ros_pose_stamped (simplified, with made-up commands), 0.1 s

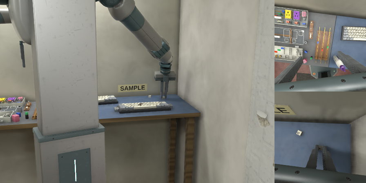R 502 -793 822, 22 -9 -97, -37 -93 0, 15. L 568 -18 1073, 0 0 -100, 0 -100 0, 128. Base. Camera -1197 267 1334, 87 -44 -24, -45 -89 0
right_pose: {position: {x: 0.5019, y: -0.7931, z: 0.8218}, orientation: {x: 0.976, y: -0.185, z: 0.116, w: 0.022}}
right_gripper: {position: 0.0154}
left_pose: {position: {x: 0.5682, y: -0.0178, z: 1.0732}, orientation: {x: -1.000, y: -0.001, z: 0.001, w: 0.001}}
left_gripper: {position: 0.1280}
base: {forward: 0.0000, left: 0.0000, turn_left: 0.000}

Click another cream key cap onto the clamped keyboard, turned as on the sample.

right_pose: {position: {x: 0.5011, y: -0.7923, z: 0.8415}, orientation: {x: 0.975, y: -0.189, z: 0.115, w: 0.022}}
right_gripper: {position: 0.0095}
left_pose: {position: {x: 0.5687, y: -0.0184, z: 1.0729}, orientation: {x: -1.000, y: -0.001, z: 0.001, w: 0.000}}
base: {forward: 0.0000, left: -0.0001, turn_left: 0.000}
